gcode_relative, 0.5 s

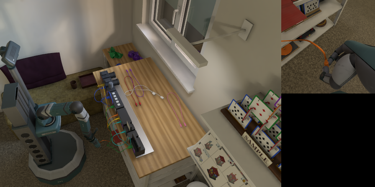R 434 -150 441, 11 46 -88, 33 -85 -40, 0, tips 20 35 108, 19 56 108, 7 45 63. Base. Camera 457 -1234 2351, 21 63 -75, 96 -28 4

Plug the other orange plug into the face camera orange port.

G91 G1 X-0.1 Y-0.1 Z43.1 A0.0 B0.0 C0.0 S0.0
